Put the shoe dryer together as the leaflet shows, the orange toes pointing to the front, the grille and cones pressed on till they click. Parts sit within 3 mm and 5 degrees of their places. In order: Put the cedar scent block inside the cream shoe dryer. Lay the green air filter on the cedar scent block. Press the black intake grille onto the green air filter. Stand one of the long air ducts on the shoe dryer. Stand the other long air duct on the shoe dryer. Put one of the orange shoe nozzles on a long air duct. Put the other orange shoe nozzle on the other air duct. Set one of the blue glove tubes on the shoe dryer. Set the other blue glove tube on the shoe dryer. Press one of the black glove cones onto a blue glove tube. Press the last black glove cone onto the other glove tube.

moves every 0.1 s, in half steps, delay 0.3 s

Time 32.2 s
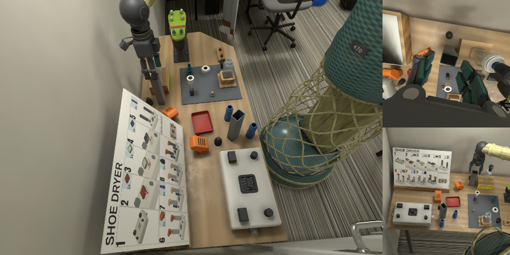C559 R452635402500600499508501600061e525535487

R501502499
hold
hold
hold
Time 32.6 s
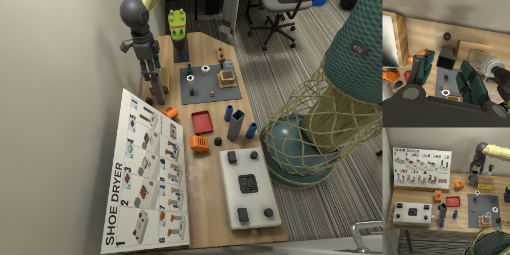C559 R451638402500600500508500600061e524536487

hold
hold
R503498497
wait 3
R499516499500500500497
R499534499
R499546499500498500500
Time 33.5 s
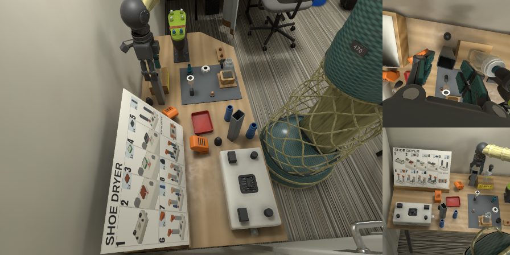C559 R452638402500600500507500600061e524535487

R500550497e487526493
R501540499e490522496
R500522500500500500472e494512497
R500508500
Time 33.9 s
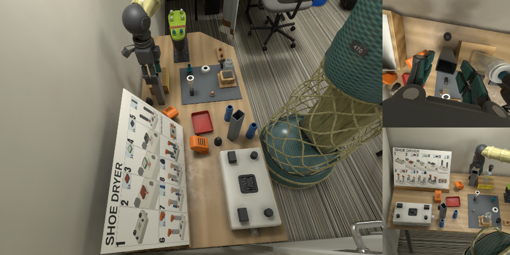C559 R451646402500600500507500600061e522540485

R501502499
R501502499
hold
hold
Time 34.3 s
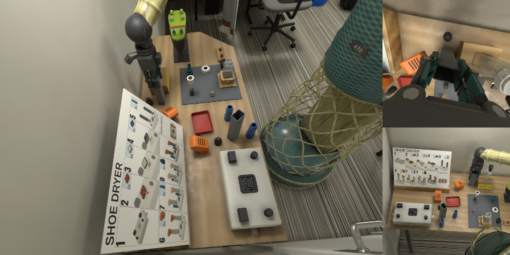C559 R451650402501600500507500600043e521541485

R501486499
R501466499
R508436491e513472507
R518414482e517462506
R532412464e518454496
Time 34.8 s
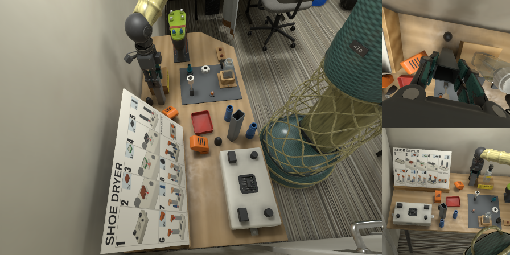C559 R451647402500600500506500600043e522539485

R548424446e515454484
R559444435e511460474
R566460428e508466469
R570474423e505470460
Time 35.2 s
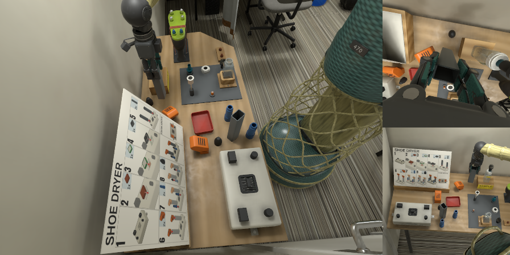C559 R458629395500600500506500600043e526530485

R570482420e504472456
R570488420500498500500e503476455
R572490419500494500500e503478452
R572492422499494499500e503482449
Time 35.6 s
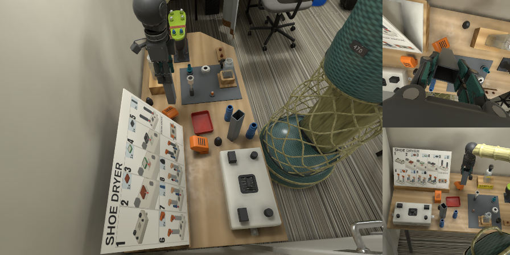C559 R473623378500600500507500600043e528523476

R573494420499494499500e503482446
R573494420499494499500e503484443
R573496420499494499500e504484439
R572496422500494500500e505486438
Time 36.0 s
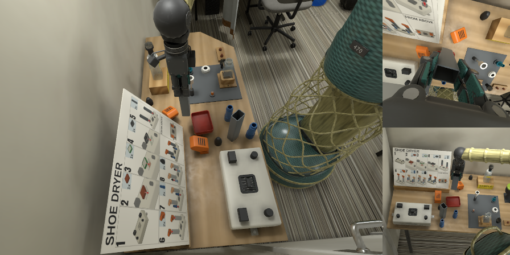C559 R488621361500600500503500600043e528518465

R573494420500492500500e507488436
R573494420499492499500e508488435
R572496422499494499500e510490433
R570498423500496500500e510492431
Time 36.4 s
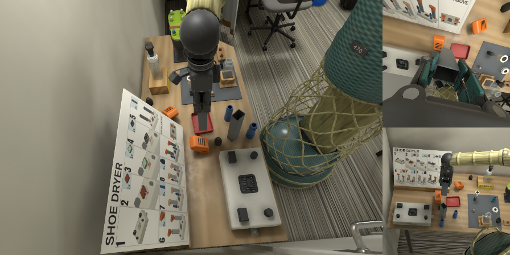C559 R506620341500600501497499600043e530515450

R568500423500496500500e511494432
R559506435e510498439
R546516450
R525520474
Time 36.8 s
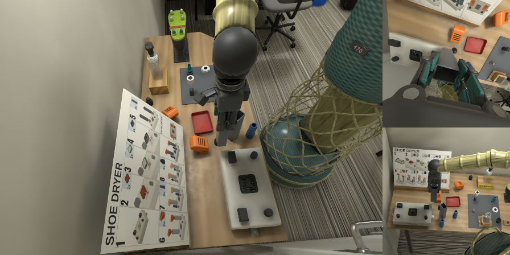C559 R520620327500600501494499600043e532512435

R508518491
R501512499
hold
R500500500
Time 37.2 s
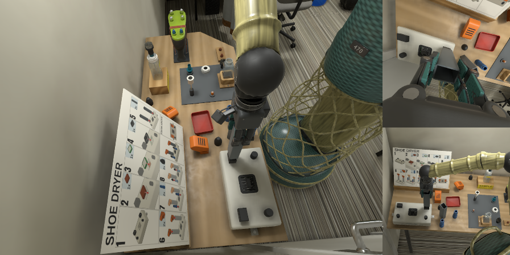C559 R526624320500600501493499600043e533513427

hold
hold
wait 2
R501500501
hold
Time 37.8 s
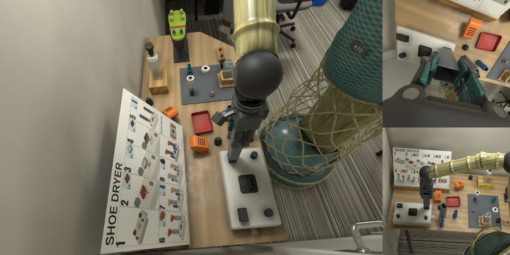C559 R526625320500600500493500600043e533513427

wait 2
R500510503497498500500
R501518504
R500520503
R500516500
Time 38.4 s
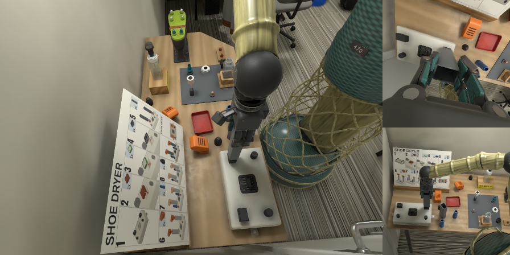C559 R526626320500600500493500600043e533514427

R501516499
R501518501e493512499
R501522501
R499526501
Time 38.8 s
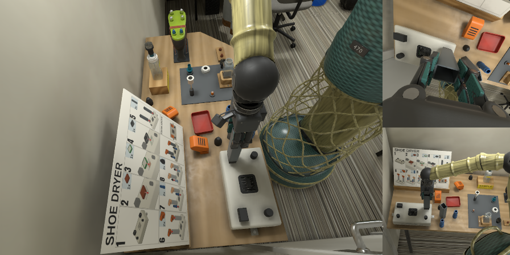C559 R526630320500600499493501600043e532515427

R500524500
R501518499
R501508501
R501508501500500500500
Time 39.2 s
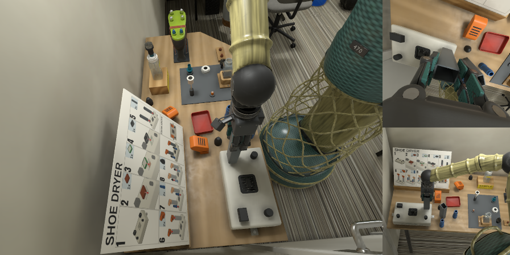C559 R526635320500600498493502600043e530518426

hold
hold
R501508501500500500513
hold
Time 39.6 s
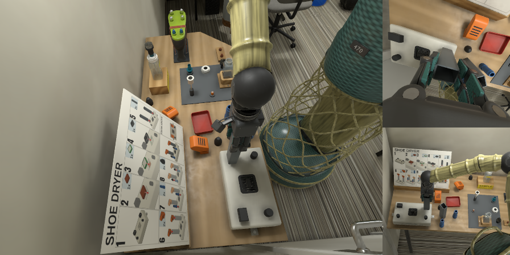C559 R526635320500600499493501600043e531518425

hold
hold
R500488500
R500474500e501494510
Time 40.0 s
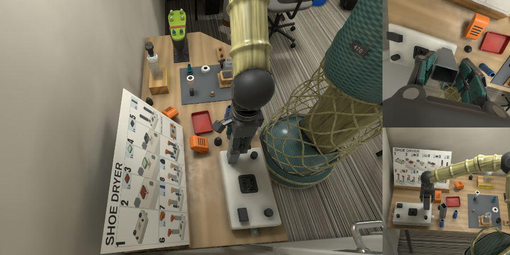C559 R526636321500600499492501600056e531518425

R500452503e506484517
R500432506500498500500e511472525
R504430518500490500497e511470537
R512448542501478499500e503480554
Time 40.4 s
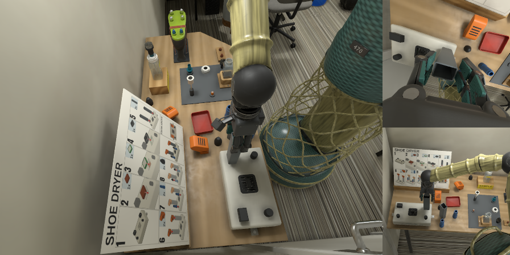C559 R526631321500600499493501600056e531516427

R513472564501464501496e496492572
R515500582501452501500e488506581
R516522586503446500500e482518581
R517538579503444500500e481528571
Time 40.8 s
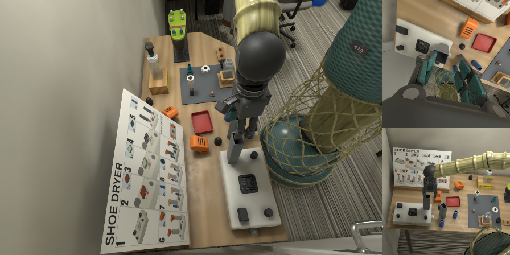C559 R528619329500600499476501597050e532511439

R514556565503452500500e480534554
R510568547501464499500e480536528
R506562525501478499500e483530509
R503542508e487520496
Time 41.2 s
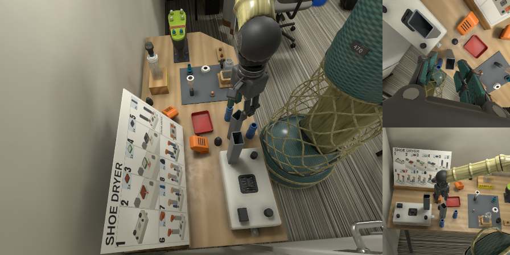C559 R531627346500600500441500580050e528517455

R503524500
R501510499
hold
hold
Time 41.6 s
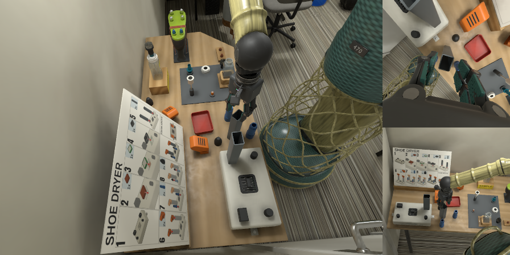C559 R532637350501600500433500574050e525521455

hold
hold
R501516501499498501496
R501534504
R500550503e489524486
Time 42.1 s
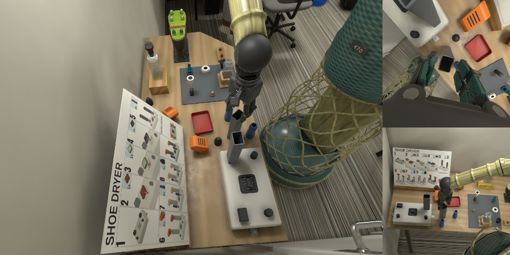C559 R532638350500600500433500574049e525522455

R500552500e486528483
R500540500e490520487
R501522499500500500474e494512492
R501510499
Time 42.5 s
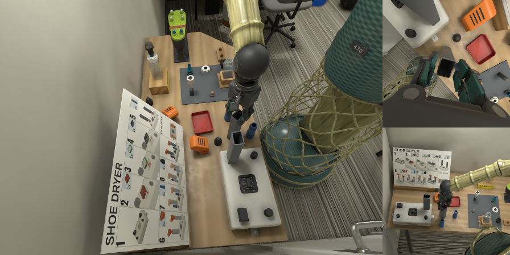C559 R532647350500600500432500574046e523526452

R500504500
hold
hold
R500488500
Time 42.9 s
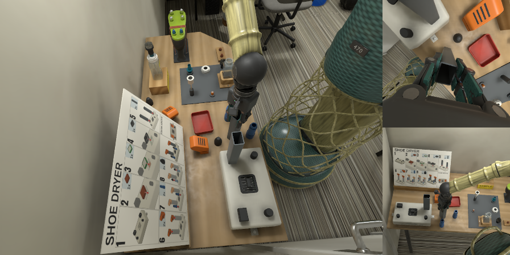C559 R532650350500600500432500574031e522527451

R501468499
R508436491e516470513
R515412482e520462508
R525410463500498500500e521460487
R535424442500494500500e520466463
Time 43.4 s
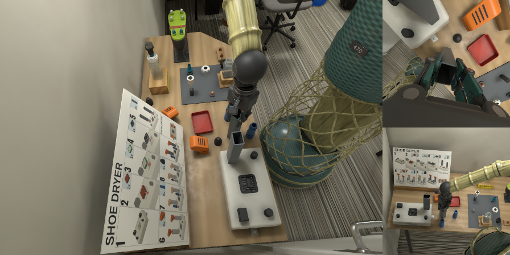C559 R532645350500600500432500574031e524524453

R539444423500484500500e514480441
R538460411501474499500e507496425
R533474404500466500500e501510417
R525484401499460501500e500520415
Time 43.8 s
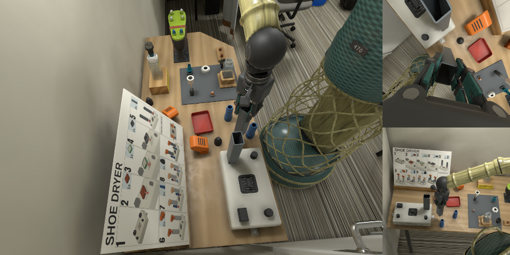C559 R538628340500600499430500571031e528516446

R515488400499458501500e500526415
R507492400500458500500e501532417
R497494398500458500500e502536418
R488496398499458501500e504540419
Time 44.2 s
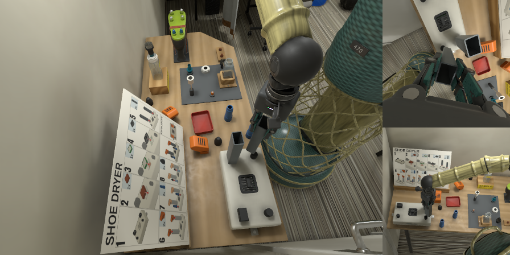C559 R545622319500600500413500549031e529520427

R478496400499460501500e505542424
R470494403499460501500e508544426
R460496407499464501500e511544429
R453500414499470501500e514542432
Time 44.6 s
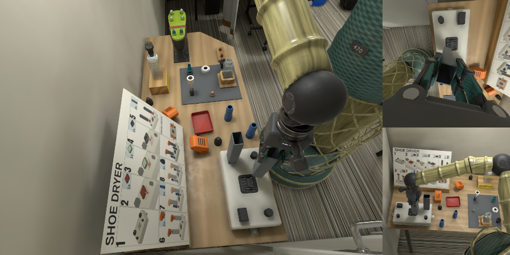C559 R543621297500600501402500520031e530529408

R454508427497482503500e512540442
R460516446497492503500
R474520472
R489518492
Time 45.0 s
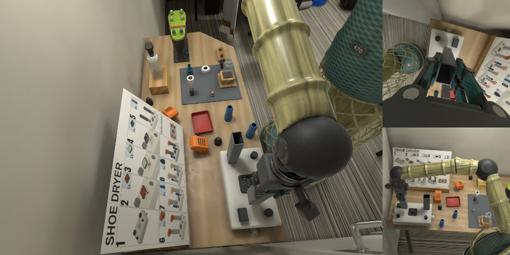C559 R533621275501600501400501493031e532539393

R496512501
R499506501
hold
hold
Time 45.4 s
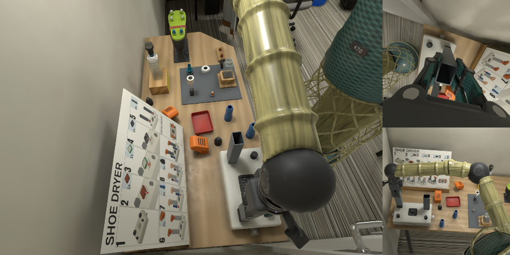C559 R530625271500600500400500492031e533542389

hold
R497506500499500499500
R496514499500500497500
R496518499
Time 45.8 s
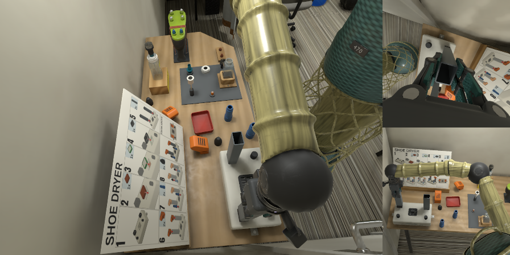C559 R530625271500600500400500492031e533542389

R499514499
R503514500
R501516501
R499524501e496516499
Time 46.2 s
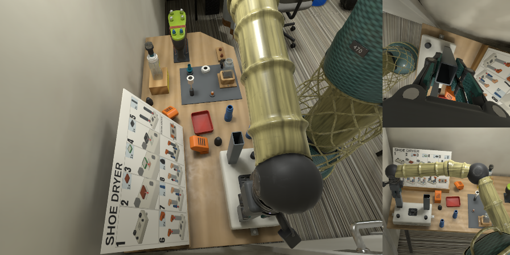C559 R529628271501600500400501492031e533545389

R499526501e494520497
R500524500
R501518501
R501510501
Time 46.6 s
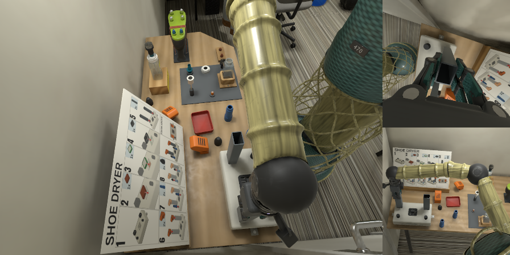C559 R529633271501600499400501492031e531548389

hold
hold
R499504501500500500513
hold
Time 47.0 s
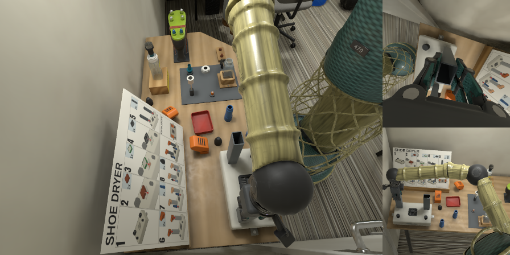C559 R530635271501600499400501492031e531548388

hold
hold
R501496499
R500482500
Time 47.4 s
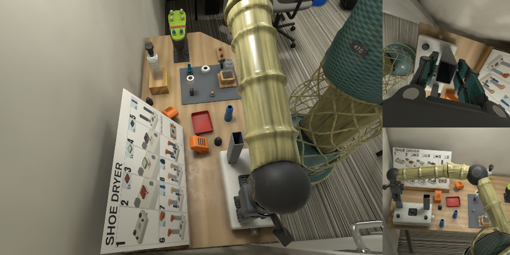C559 R529636271501600499400501493044e531549388

R500466500
R500450503
R499446507e503476511
R483456526e492480528
